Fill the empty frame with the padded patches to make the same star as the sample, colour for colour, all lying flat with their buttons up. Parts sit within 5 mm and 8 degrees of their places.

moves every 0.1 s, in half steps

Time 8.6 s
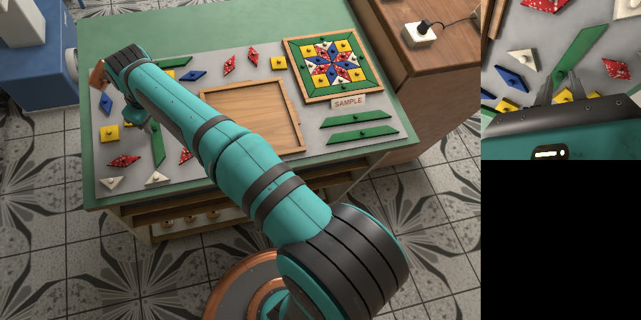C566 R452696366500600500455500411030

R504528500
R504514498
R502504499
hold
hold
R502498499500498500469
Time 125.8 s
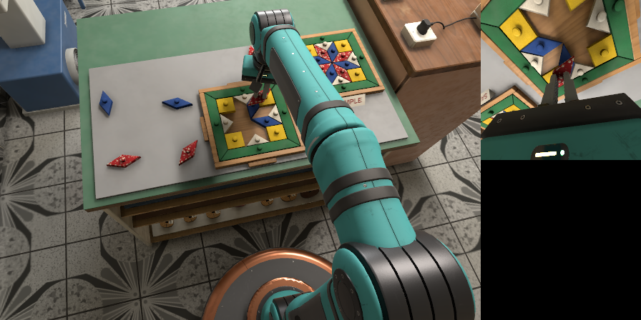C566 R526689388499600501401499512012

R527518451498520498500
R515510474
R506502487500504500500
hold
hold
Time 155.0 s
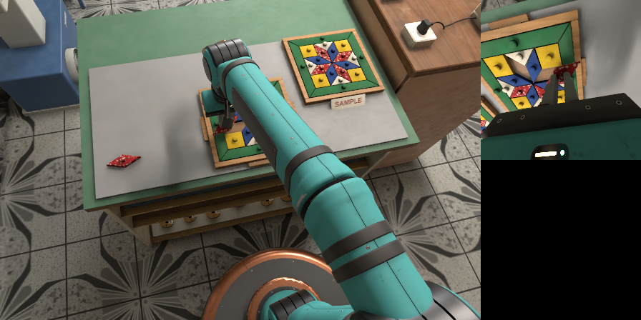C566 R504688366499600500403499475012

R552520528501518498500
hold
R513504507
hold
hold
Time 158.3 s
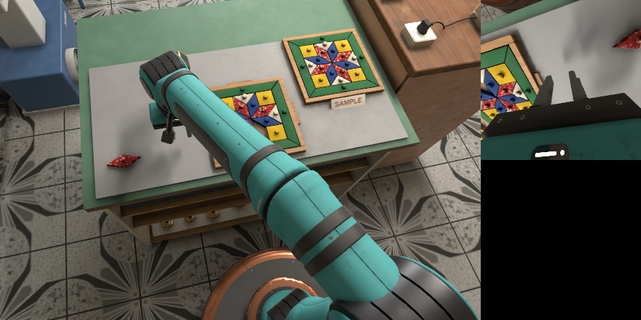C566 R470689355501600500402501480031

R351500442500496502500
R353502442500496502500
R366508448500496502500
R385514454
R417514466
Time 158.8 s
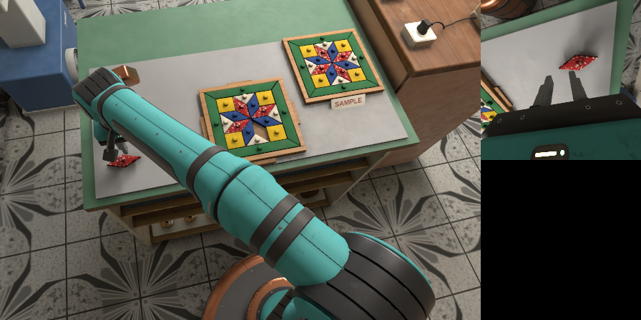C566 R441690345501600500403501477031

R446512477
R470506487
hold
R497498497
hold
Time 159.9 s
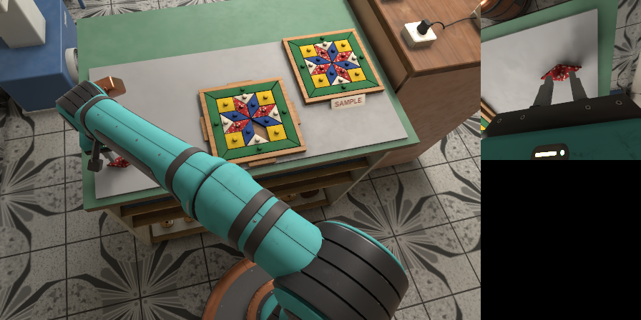C566 R434697342500600500403500476031

R502520499
hold
R502502499
hold
R502498499500500500469
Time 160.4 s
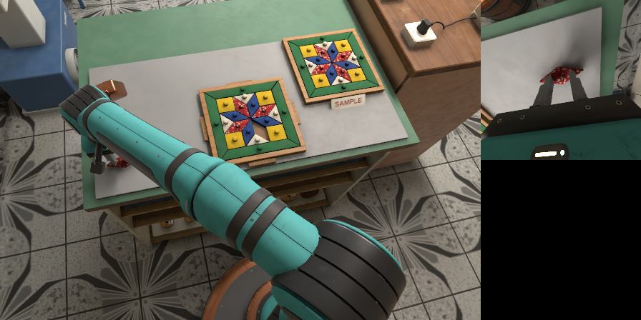C566 R434699342500600500403500476030

hold
hold
hold
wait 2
R502468499
R504440499500502502500
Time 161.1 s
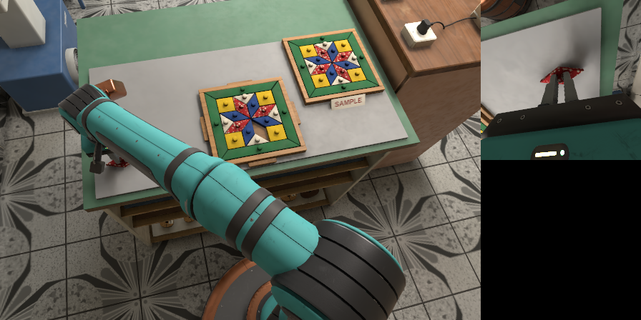C566 R434698342500600500403500476012

R519422505500508502500
R541428510500516500500
R581448521500530500500
R620466532500544500500
R647482539500556500500
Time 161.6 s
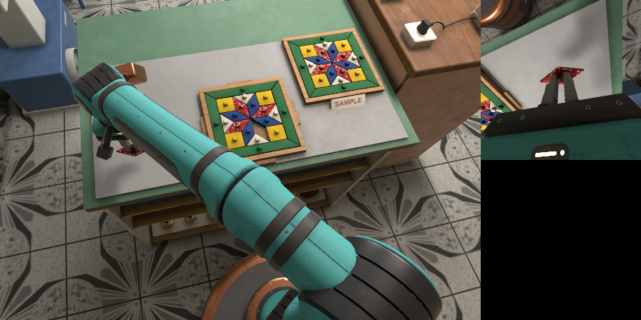C566 R447686346499600499400499494012

R658490543500560498500
R661496544502560498500
R663498544502560498500
R664498545502562498500
R664498544501562498500
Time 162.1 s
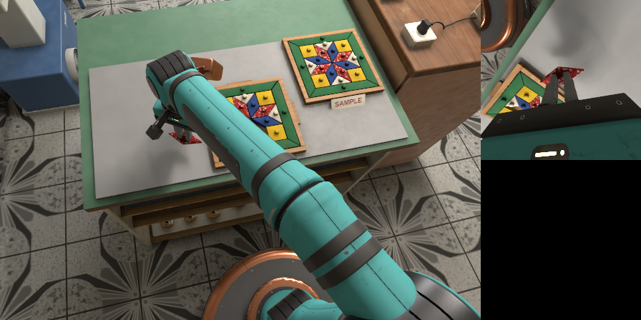C566 R479686355499600500407499536012

R664498543501562497500
R662498543501560497500
R661500543501562497500
R659506542501560497500
R644516538500556497500
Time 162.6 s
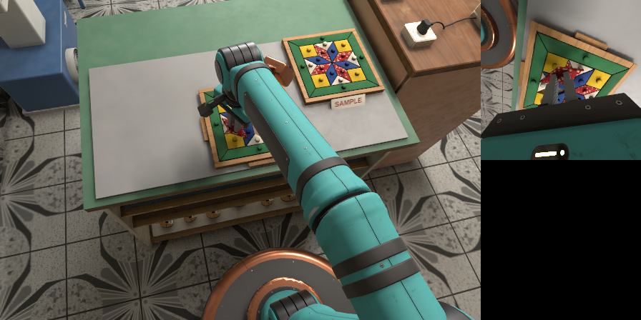C566 R511686363499600500430499571012

R623524533500548497500
R590526523500536497500
R562522516500524497500
R533512509
hold
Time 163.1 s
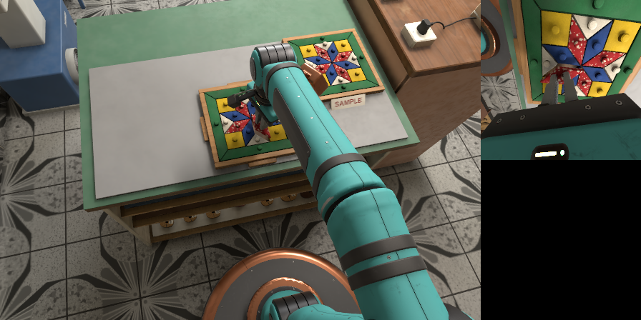C566 R526690368500600500446500584012

hold
hold
hold
R499510497
R499524497
R499532497
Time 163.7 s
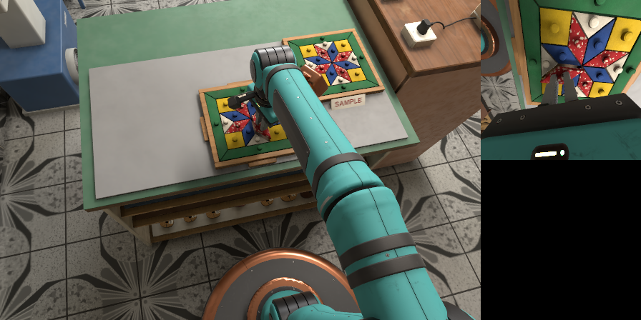C566 R526693368500600500447500585012

R501534498
R501528498
R501520498
hold
hold
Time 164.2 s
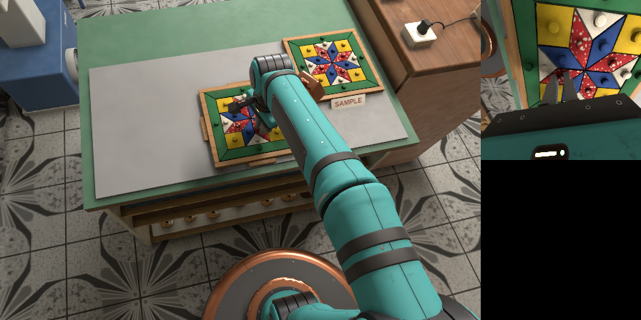C566 R526698368500600500447500585012

R498500499
hold
hold
R501500498502500501512
hold
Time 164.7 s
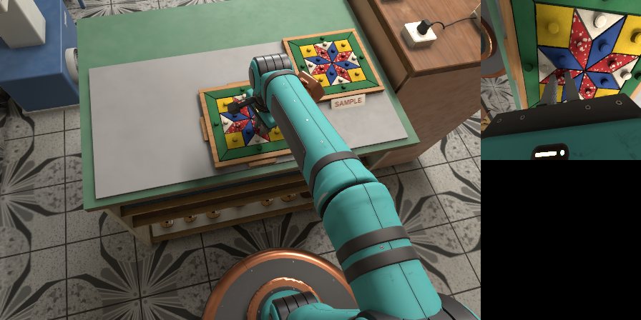C566 R526698368500600500446500584024

R501498498
R501498498500500500500
hold
hold
R499472497
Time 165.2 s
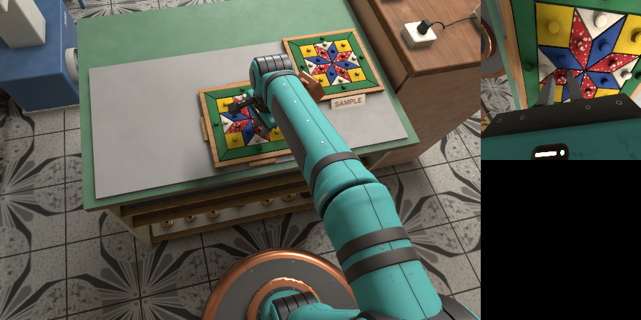C566 R526698368500600500446500584024

R501446498500500500540
R500420500500500500540
R502406501500500500540
R501384506500500500540
R503362514500500500537
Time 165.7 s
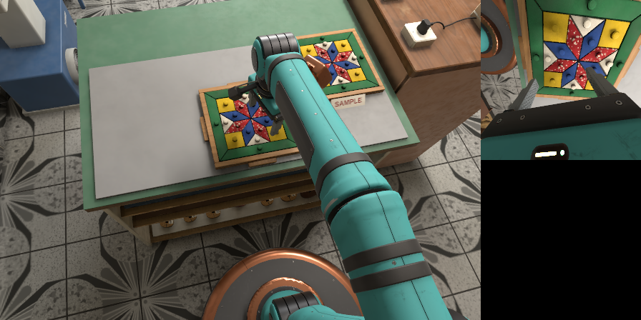C566 R526681368500600500447500584104

R507360526
R509378534
R510414537
R508444531
R506470520
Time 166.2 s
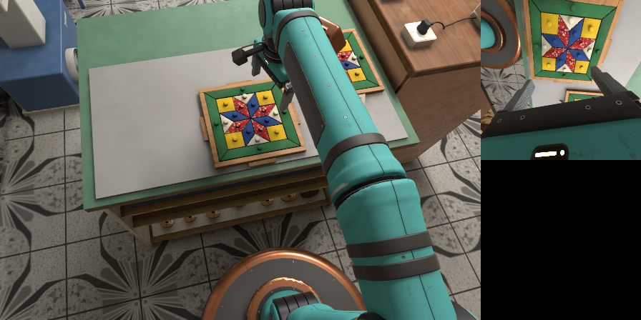C566 R528661375500600500446500584109

hold
hold
hold
hold
hold
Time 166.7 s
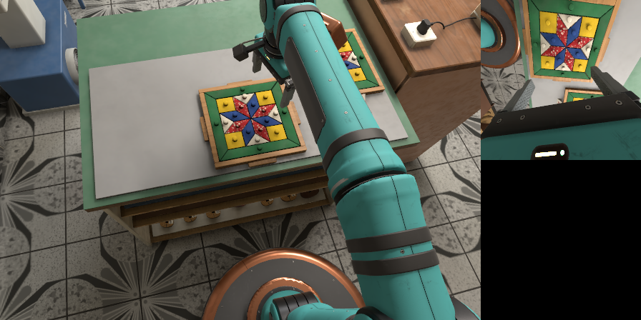C566 R528660376500600500446500584109

hold
hold
hold
hold
hold
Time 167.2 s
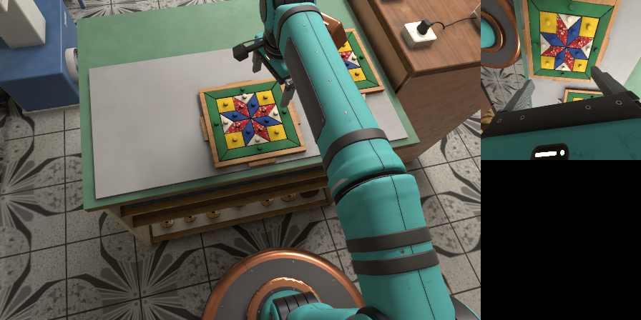C566 R528660376500600500446500584109

done
